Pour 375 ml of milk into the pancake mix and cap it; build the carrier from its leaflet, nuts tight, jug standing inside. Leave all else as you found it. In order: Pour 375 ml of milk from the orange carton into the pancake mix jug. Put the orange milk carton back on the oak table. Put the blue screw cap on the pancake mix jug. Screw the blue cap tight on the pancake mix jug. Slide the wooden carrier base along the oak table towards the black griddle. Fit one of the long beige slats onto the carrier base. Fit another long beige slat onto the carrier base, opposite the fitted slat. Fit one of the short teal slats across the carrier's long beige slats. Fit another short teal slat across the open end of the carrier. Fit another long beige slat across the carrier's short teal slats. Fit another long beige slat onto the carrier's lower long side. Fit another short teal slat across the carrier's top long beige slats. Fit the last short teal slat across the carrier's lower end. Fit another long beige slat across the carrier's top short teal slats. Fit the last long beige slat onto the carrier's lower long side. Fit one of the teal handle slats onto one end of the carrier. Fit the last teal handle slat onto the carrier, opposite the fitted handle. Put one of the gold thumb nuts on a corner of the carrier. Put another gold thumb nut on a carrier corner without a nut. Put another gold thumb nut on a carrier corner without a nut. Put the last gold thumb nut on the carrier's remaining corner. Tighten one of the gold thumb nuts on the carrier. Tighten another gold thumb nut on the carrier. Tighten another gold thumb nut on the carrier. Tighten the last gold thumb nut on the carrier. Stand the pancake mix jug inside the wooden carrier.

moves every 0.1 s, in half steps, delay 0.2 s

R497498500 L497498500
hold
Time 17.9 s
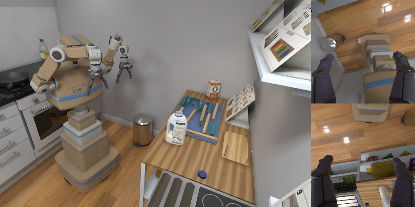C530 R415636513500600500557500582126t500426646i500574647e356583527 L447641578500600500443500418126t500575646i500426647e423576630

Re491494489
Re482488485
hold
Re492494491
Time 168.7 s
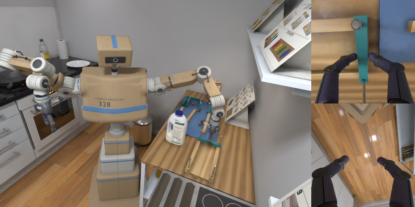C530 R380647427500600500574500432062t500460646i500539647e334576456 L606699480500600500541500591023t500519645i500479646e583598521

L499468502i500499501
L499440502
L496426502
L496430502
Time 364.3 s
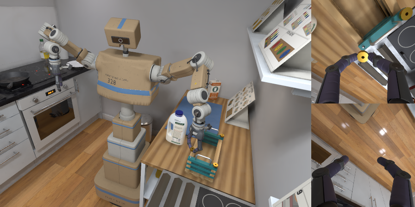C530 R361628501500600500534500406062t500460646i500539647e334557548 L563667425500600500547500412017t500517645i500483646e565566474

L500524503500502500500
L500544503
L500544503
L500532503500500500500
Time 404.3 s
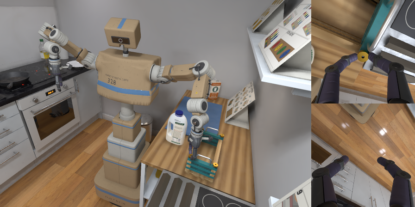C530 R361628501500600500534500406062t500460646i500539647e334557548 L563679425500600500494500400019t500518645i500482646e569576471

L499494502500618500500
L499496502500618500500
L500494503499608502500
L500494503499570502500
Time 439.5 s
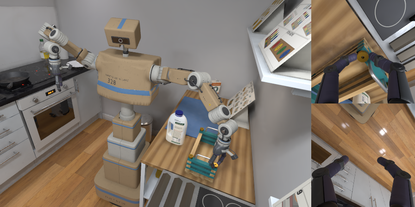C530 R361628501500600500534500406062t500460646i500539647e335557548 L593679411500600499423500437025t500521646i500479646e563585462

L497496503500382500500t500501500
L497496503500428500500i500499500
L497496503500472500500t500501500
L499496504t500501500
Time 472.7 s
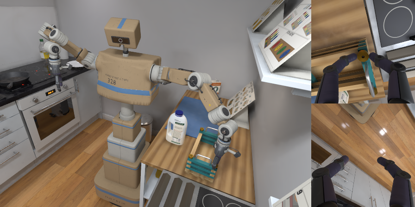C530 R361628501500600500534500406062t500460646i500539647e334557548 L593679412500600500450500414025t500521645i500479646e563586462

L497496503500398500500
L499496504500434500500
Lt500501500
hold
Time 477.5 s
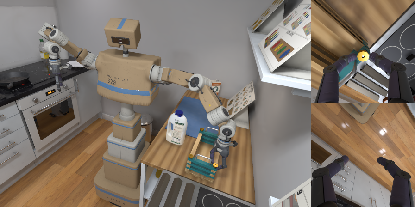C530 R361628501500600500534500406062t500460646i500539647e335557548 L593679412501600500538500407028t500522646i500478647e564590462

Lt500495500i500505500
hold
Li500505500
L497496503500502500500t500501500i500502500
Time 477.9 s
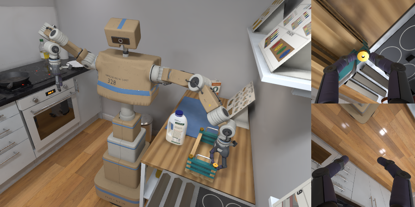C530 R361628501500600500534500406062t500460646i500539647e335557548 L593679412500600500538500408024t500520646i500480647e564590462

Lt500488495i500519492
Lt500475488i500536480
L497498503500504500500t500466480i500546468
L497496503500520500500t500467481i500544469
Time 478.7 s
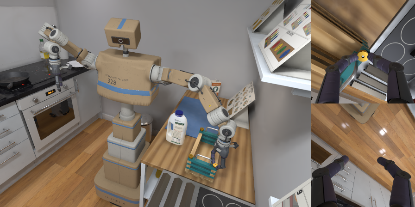C530 R361628501500600500534500406062t500460646i500539647e335557549 L593679412500600501521500402017t500517645i500483646e564590462

hold
hold
L497496503498500499500t500475488i500536480
Lt500491497i500514495
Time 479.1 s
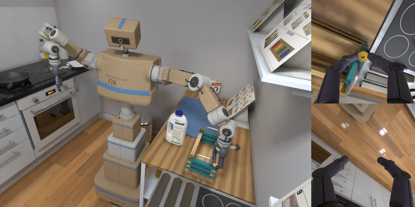C530 R361628501500600500534500406062t500460646i500539647e335557549 L593679412500600500505500400017t500517645i500483646e564589462

L497494503500500500500t500501500i500499500
Lt500503500i500497500
Lt500504500i500495500
L499496504
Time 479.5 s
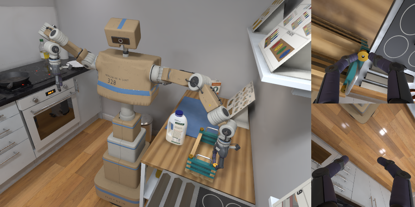C530 R361628501500600500534500406062t500460646i500539647e335557549 L593679412500600500506500400021t500519645i500482646e564589462

L499496504
L499492504t500502500i500498500
L499470504t500502500i500498500
L498444512498498499500t500502500
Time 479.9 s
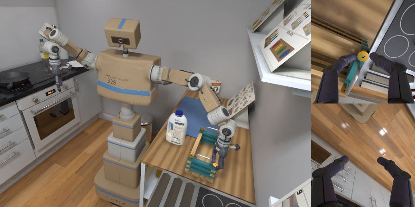C530 R361628501500600500534500406062t500460646i500539647e335557548 L593679412500600500505500400028t500522645i500478646e564589462

L497434544498492499500
L498440584501488498500
L499464614503488500500
L498484626503488500500t500501500e572468607
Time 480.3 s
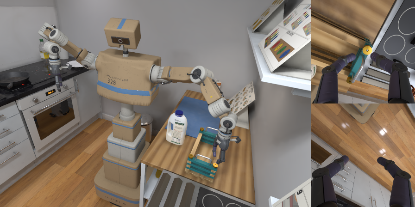C530 R361628501500600500534500406062t500460646i500539647e335557548 L593669417500600499509499400032t500524645i500476646e566580467

L496496632502488501500e571484614
L495500631503488500500e553486612
L493500633503488500500e532478605
L494500635503488500500
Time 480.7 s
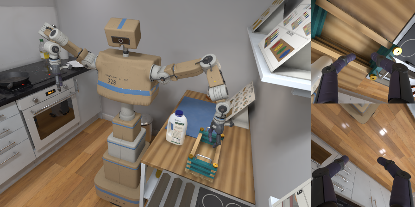C530 R361628501500600500534500406062t500460646i500539647e335557548 L592666442500600499517499401033t500525645i500476646e580572489

L496498632503488500500
L496500632504486501500
L497498628502486501500
L496498617502488501500
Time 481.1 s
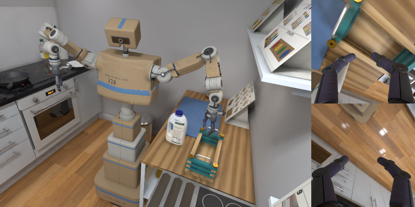C530 R361628501500600500534500406062t500460646i500539647e335557548 L591667468501600499525499403033t500525645i500476646e585566512

L497498573
hold
hold
hold
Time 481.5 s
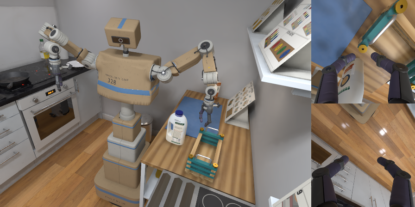C530 R361628501500600500534500406062t500460646i500539647e335557548 L591667487501600499532499405033t500525645i500476646e582561529

hold
L499496504
L499506504500502500500t500499500i500503499
L500526503500508500500t500494498i500510497
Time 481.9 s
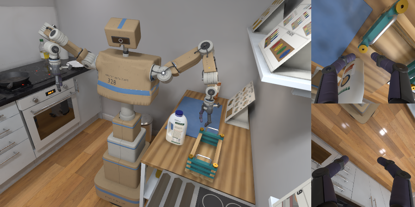C530 R361628501500600500534500406062t500460646i500539647e335557548 L591667487500600500532500405033t500525645i500476646e582561529

L499540502500510500500t500498500i500504499
L499542502t500493498i500511497
L499534502t500503502i500495502
L499524502i500494502
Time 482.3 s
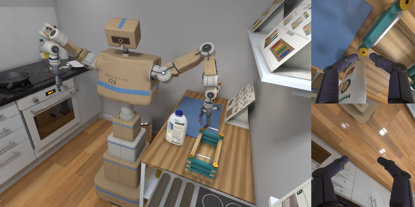C530 R361628501500600500534500406062t500460646i500539647e335557548 L591673487500600501527500404023t500522645i500482645e584564527

L499514502
hold
hold
hold
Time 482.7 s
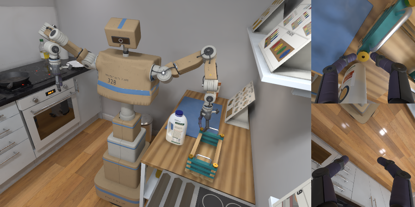C530 R361628501500600500534500406062t500460646i500539647e335557548 L591678487500600501527500404030t500524646i500478646e586567525

hold
hold
L499498502
hold
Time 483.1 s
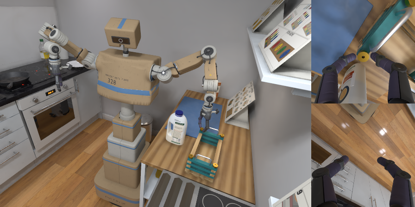C530 R361628501500600500534500406062t500460646i500539647e335557548 L591678487500600500527500404031t500524646i500477646e586568524

hold
hold
L500498503499502502500t500494499i500505500
hold
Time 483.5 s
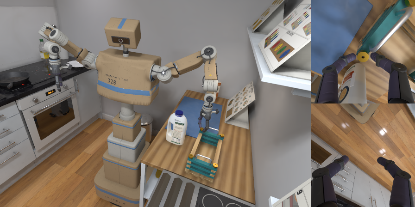C530 R361628501500600500534500406062t500460646i500539647e335557548 L591678487500600500527500404031t500524646i500477646e586568524

L499496502t500494500
Lt500496500i500505500
Lt500499499i500503499
L497498503500508500500t500495498i500510497
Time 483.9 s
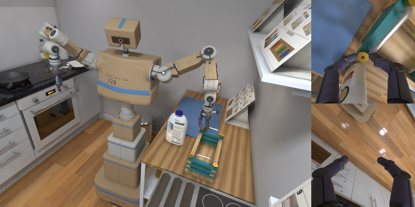C530 R361628501500600500534500406062t500460646i500539647e335557548 L591678486500600500526500403022t500519646i500480647e586568525

L497498503500546500500t500490496i500516494
L499496502498586499500t500488496i500517493
L499496502498608499500t500488495i500517493
L499496502500610500500
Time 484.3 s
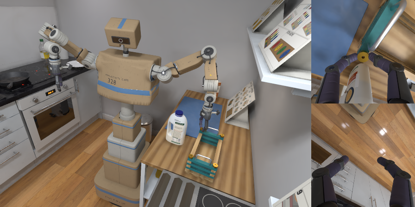C530 R361628501500600500534500406062t500460646i500539647e335557548 L591678487500600500506500400019t500518646i500482646e586567524

L499496502500610500500
L499496502500610500500
L499496504500612500500e495494496
L499496504500604500500
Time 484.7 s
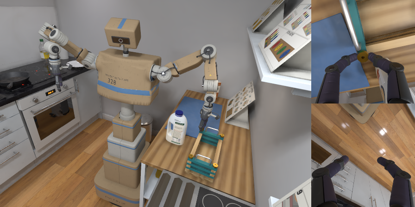C530 R361628501500600500534500406062t500460646i500539647e335557548 L591679486500600500434500425019t500518645i500482646e585565522

L500496503499568502500
hold
hold
L497496503498500499500
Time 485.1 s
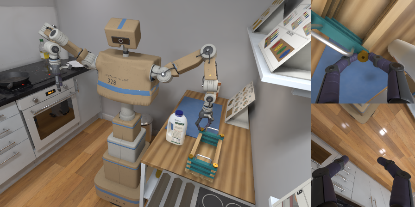C530 R361628501500600500534500406062t500460646i500539647e335557548 L591679486499600500403499475019t500518645i500483646e584564521

hold
L499496502500500500500
hold
hold
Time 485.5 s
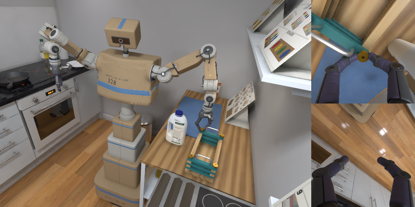C530 R361628501500600500534500406062t500460646i500539647e335557548 L591679487500600500403500476019t500518645i500483646e584564521

Lt500491497i500513495
L499494504500490500500t500497499i500504499
L499494504500450500500t500501500i500499500
L497496503500406500500t500503500i500497500
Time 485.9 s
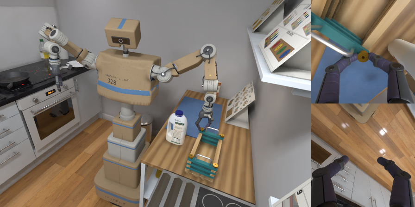C530 R361628501500600500534500406062t500460646i500539647e335557548 L591679486500600500403500475019t500518645i500483646e584564521

L497496503500380500500
L497498503500374500500
L500498503500376500500
L499498502501384498500t500501500i500499500
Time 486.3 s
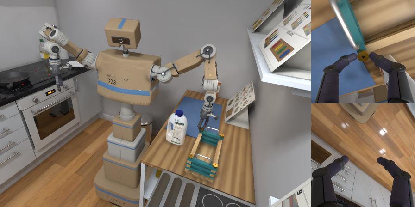C530 R361628501500600500534500406062t500460646i500539647e335557548 L591678487500600500439500421025t500521646i500479646e585565522

L499496502501424498500i500498500
Lt500501500
hold
hold
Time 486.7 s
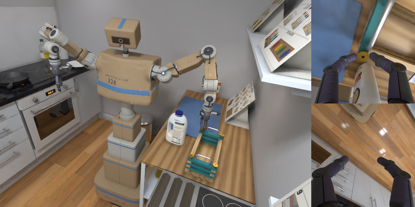C530 R361628501500600500534500406062t500460646i500539647e335557548 L591678487500600500501500400027t500522646i500478646e586567523

L500498503500468500500t500496500i500504500
L500498503500442500500
L497498503497454500500t500496500i500504500
L497498503498490499500t500501500i500504500e505506507
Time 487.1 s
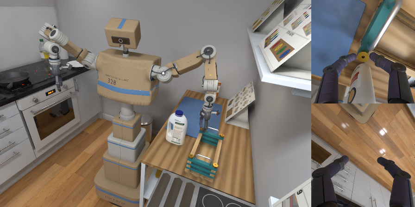C530 R361628501500600500534500406062t500460646i500539647e335557548 L591678487500600500515500401025t500521646i500479646e586567524

L499496502500542500500t500500501i500501500
L499498502500588500500t500495499i500506498
L499498502500610500500t500489496i500512495
L500496503500612500500t500487495i500518493
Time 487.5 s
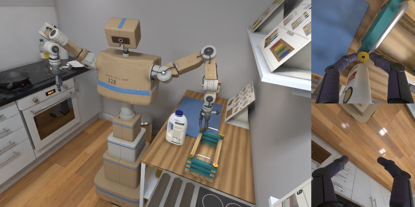C530 R361628501500600500534500406062t500460646i500539647e335557548 L591678487500600500509500400023t500521646i500481647e586567525

L500496503500612500500
L500496503500612500500
L500496503500612500500
L499496502499604502500
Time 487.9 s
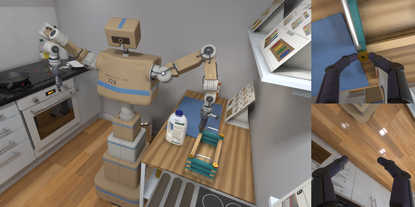C530 R361628501500600500534500406062t500460646i500539647e335557548 L591679487500600500434500425020t500519646i500482646e585565522

L499496502499568502500
hold
L499496502498506499500t500490496i500514495
Lt500493498i500509498
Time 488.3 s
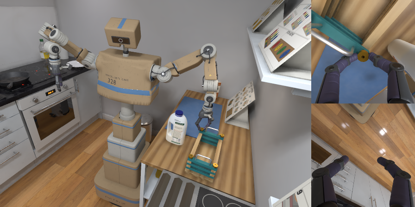C530 R361628501500600500534500406062t500460646i500539647e335557548 L591679487499600500403500475020t500519646i500482646e584564520

Lt500494498i500507498
L499496502500498500500t500496499i500505499
Lt500498499i500502499
L499496502500490500500t500501500i500500499e503506505
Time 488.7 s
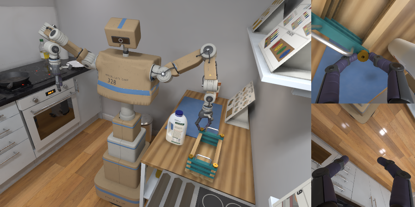C530 R361628501500600500534500406062t500460646i500539647e335557548 L591678487500600500403500476021t500519646i500482647e584563520

L499496502500450500500t500503500i500498500
L499498502500404500500i500498500
L499498504500382500500
L499498504500378500500
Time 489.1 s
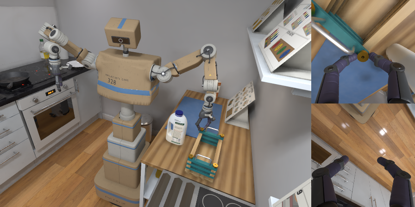C530 R361628501500600500534500406062t500460646i500539647e335557548 L591678486500600500412500453024t500521646i500480646e585564521

L497496503500376500500
L499496502500376500500t500501500i500499500
L499496502500376500500
L500498503500382500500
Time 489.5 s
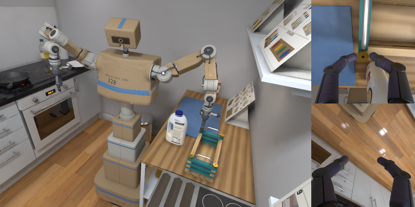C530 R361628501500600500534500406062t500460646i500539647e335557548 L591678487500600500479500402027t500522646i500479647e585566523

L500498503500422500500e505512509
hold
hold
hold
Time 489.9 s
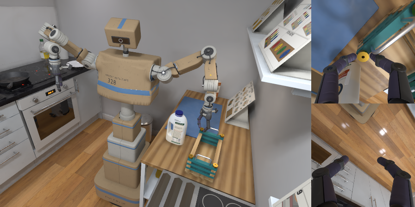C530 R361628501500600500534500406062t500460646i500539647e335557548 L591678487500600500544500410028t500523646i500478647e586568525

L497496503501498498500t500495500i500505500
L497498503501496498500
Lt500495500i500505500
L499498502500508500500t500500499i500505500
